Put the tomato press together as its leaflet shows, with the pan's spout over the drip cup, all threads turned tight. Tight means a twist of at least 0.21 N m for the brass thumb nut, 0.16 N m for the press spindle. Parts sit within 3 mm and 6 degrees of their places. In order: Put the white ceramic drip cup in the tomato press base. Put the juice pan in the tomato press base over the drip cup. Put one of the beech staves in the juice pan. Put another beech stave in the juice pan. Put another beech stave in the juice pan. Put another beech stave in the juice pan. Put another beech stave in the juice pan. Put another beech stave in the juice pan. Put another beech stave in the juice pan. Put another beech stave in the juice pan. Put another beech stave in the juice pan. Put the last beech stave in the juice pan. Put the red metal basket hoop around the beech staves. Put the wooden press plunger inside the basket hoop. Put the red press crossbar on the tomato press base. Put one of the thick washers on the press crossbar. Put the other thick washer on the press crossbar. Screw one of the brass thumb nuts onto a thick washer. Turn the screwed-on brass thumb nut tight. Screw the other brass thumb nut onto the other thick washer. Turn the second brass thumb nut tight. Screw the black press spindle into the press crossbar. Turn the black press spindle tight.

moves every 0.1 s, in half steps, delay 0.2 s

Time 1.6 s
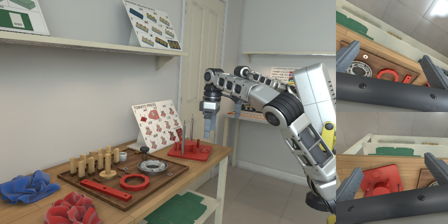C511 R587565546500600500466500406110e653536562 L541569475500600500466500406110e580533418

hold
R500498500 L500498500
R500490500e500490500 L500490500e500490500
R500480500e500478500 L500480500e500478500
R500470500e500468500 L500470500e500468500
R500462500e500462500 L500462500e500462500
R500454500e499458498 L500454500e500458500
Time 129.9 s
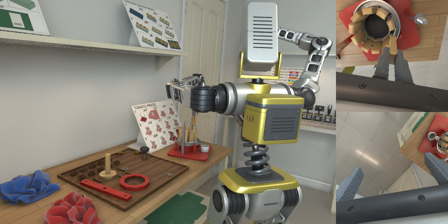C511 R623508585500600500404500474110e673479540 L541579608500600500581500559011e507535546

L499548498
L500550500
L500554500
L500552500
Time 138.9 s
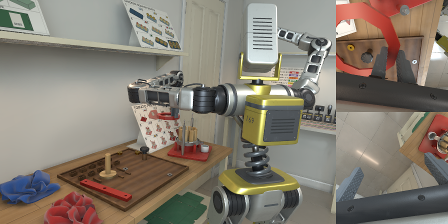C511 R622508585500600500404500474110e673479540 L515570574500600499546499411018e470534516

L570524563502560499500
L557560548502544499500
L535586528502528499500
L518592515503514501500
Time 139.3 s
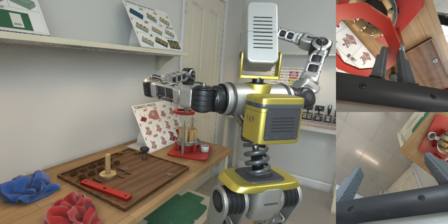C511 R623508585500600500403500474110e673479540 L529577586500600499506499400018e483533531

L506574506503506501500
L501546502
L499520498
L499506498
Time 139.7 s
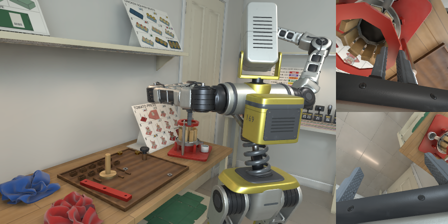C511 R623508585500600500404500474110e673479540 L531591588500600500501500400018e485540533

hold
L500500500
hold
L500504500
L502508499
L502510499
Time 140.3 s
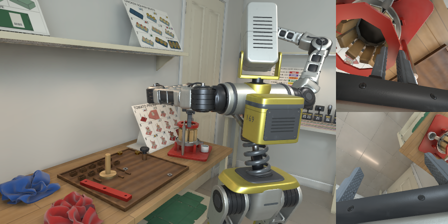C511 R623508585500600500403500474110e673479540 L531592588500600500501500400018e484541532

L500510500
L500510500
L500510500
L500512500
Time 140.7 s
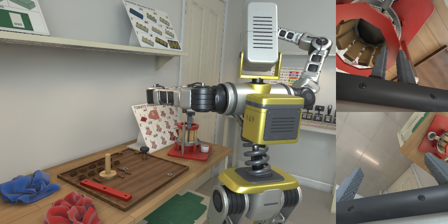C511 R623508585500600500403500474110e673479540 L531594587500600500501500400018e484542532

L499512498
L499510498
L500510500
L500510500
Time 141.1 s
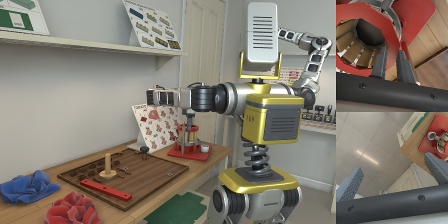C511 R623508585500600500403500474110e673479540 L531597587500600500501500400018e484543532

L500508500
hold
hold
L500500500
